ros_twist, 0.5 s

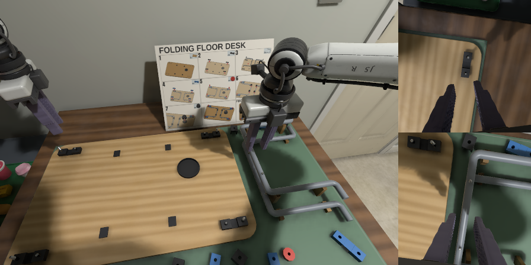R 459 -223 112, 0 0 -100, 1 -100 0, 32. L 581 338 153, 0 0 -100, 96 29 1, 32. Base. Camera 148 -12 540, 66 -10 -74, -14 -99 0

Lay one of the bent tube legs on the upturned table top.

right_twist: {linear: {x: -0.004, y: -0.003, z: -0.001}, angular: {x: 0.00, y: 0.00, z: 0.00}}
right_gripper: {position: 0.032}
left_twist: {linear: {x: -0.002, y: -0.013, z: 0.019}, angular: {x: 0.00, y: 0.00, z: -0.54}}
left_gripper: {position: 0.032}
cmd_vel: {linear: {x: 0.000, y: 0.000}, angular: {z: 0.000}}
